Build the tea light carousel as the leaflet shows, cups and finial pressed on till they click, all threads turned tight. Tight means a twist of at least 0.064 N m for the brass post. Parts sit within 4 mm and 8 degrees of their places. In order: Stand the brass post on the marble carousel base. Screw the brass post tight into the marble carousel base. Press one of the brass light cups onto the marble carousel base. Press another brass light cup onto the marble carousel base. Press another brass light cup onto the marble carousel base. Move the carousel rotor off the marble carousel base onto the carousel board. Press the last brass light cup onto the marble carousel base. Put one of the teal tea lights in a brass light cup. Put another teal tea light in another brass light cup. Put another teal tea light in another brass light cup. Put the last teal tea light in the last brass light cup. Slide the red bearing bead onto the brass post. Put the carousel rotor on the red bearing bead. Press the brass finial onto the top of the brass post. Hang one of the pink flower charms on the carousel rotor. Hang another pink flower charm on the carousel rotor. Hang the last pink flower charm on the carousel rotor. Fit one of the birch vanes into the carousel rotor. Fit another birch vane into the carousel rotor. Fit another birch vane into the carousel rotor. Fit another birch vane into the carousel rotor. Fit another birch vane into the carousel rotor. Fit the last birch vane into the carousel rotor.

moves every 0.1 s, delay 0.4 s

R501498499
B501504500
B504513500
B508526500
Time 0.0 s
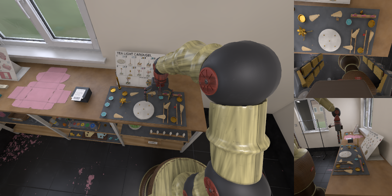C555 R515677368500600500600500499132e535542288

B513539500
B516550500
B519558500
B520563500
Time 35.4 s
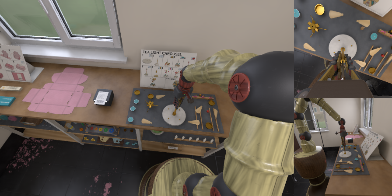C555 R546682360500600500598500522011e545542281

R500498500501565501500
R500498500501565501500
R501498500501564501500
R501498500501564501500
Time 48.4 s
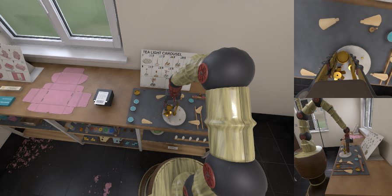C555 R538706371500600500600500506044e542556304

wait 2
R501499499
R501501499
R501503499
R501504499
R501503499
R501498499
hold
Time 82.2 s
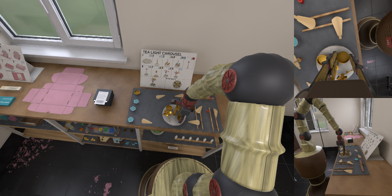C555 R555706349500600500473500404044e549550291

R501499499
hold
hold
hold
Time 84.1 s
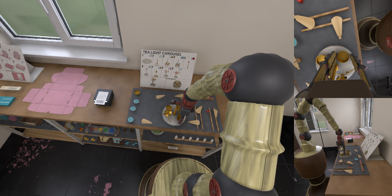C555 R555706349500600500473500404052e549550291

hold
hold
R501503499
R501506499
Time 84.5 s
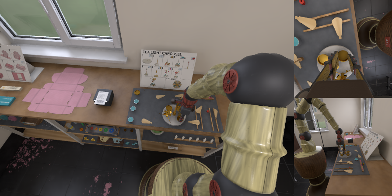C555 R555705349500600500473500404034e549549290

R500508498
R500510498
R500511498
R500512498
R500513498
R500511498500500500503
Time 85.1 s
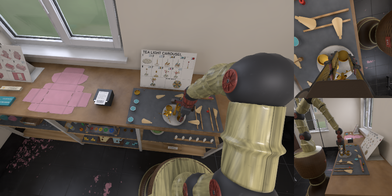C555 R555705350500600500473500404034e549549291

R500504499
R500500499
R500499499
hold
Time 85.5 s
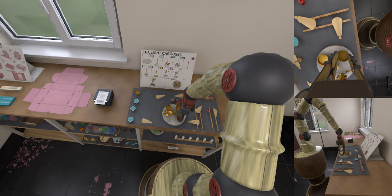C555 R555705350500600500473500404035e549550292

hold
hold
hold
R502491496
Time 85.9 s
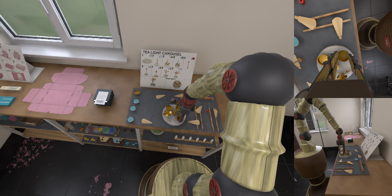C555 R555705349500600499473499404038e549549290

R507482493500499500500
R521474489501495500500
R535474489501488500500
R547483505500475500500
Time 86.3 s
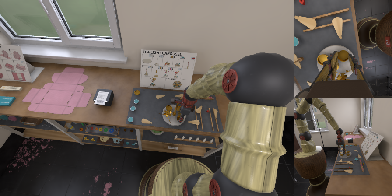C555 R555705349500600500473500404038e549549290

R551494528499463500500
R543502549499454499500
R529504559500450499500
R506504563500450499500
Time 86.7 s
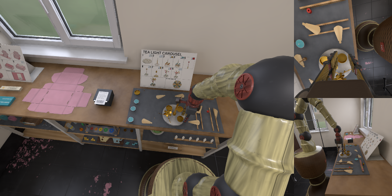C555 R562697346500600501480501402038e551545282

R486502562501452499500
R467502557501454499500
R455502551502454499500
R445502541501454499500
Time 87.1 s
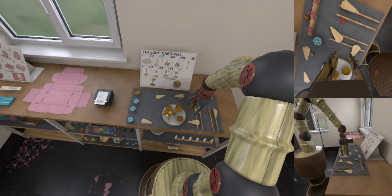C555 R578697361499600500537500407038e558550293

R439502532502455500500
R434502524501456500500
R433502519501456501523
R432501517501457501500
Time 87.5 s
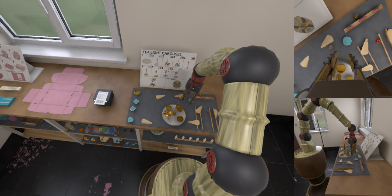C555 R568698384500600499586500449038e555558308

R432501514501457501500
R432500512501457501500
R432500512500457501500
R432500512500457501500
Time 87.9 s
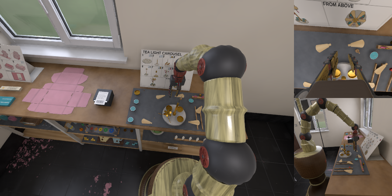C555 R543699395501600499600499508038e544562315

R433501511500458501500
R435500511501459501500
R439500509501461501500
R448499508501467501500
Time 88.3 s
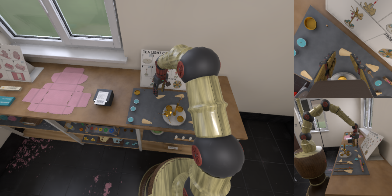C555 R517700401501600500578499563058e531566319

R460499506500474501500
R473499504500482501500
R484498502501489501500
R493499500501495501500
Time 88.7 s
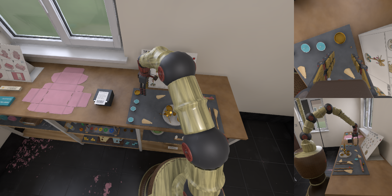C555 R491701406501600500531500595061e519572322

hold
hold
hold
R502505501
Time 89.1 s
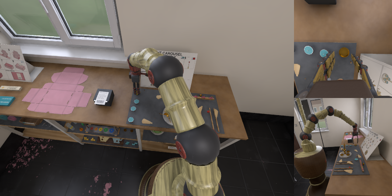C555 R478701408501600500503500600061e513577324

R502512502
R503519502
R502520501
R502516499
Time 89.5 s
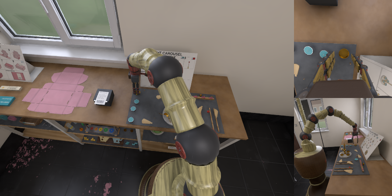C555 R477701408500600500502500600061e512577324

R501510498
R501503499
R501500499
hold
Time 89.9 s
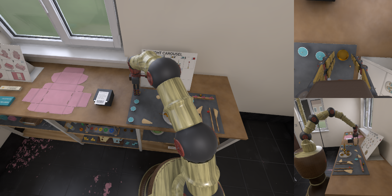C555 R478708409500600500502500600061e512581327

R501498499500500501460
R500498499500500501460
R501498499500500500460
hold
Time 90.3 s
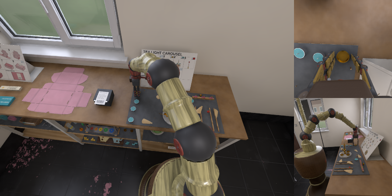C555 R478711409500600500502500600061e511583328

hold
R500498499500500500460
R501498499500500500460
R501498499500500500460
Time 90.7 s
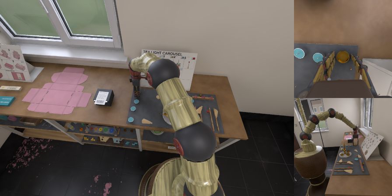C555 R478712409500600500502500600061e511583328

R501498498500500500490
R501498498500500500490
R501498499500500500490
R501498499
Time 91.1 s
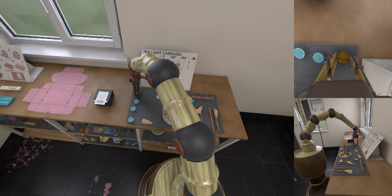C555 R478712409500600500502500600045e511583328

hold
hold
hold
hold
hold
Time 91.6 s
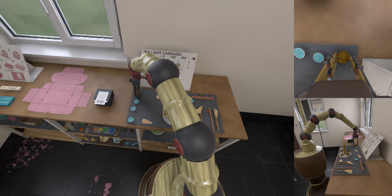C555 R478712409500600500502500600044e511583328

hold
R501497499
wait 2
R501489498
R501478498
R501460499501499501500
R503451496
R514453483500499500500
R526467465499498500500
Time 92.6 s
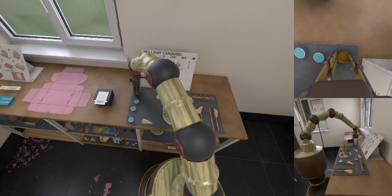C555 R478711409500600500502500600044e511582327

R536483452499498500500
R540491447
R541498446499499499500
R541499446499498499500
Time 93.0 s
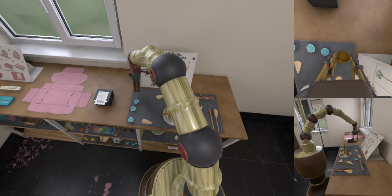C555 R480694407500600501501499600044e515572320

R541499446499498499500
R541499445
R541499445499499499500
R542500445499498499500
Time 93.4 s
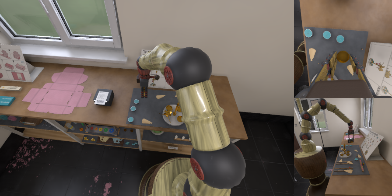C555 R494690387499600501498499600044e523558306

R541501446
R540507449499498500500
R534520464
R529533482499499499500
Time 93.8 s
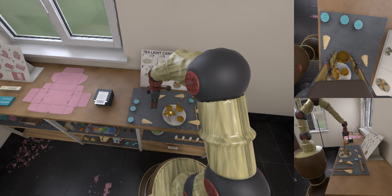C555 R510690366499600501496499600044e532548291

R525532502
R524523513
R520513513
R516515508499501499500
